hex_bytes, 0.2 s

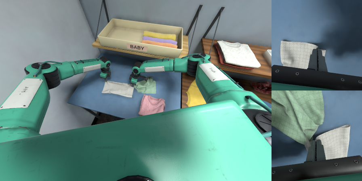R -26 703 459, -20 98 -11, -21 -15 -97, 2. L -283 702 517, -20 98 -9, 21 14 97, 1. Base. Camera 746, 0 87 50, 100 0 0

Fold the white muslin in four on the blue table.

800800800800800800FFF80D801800800800800FFF800800800
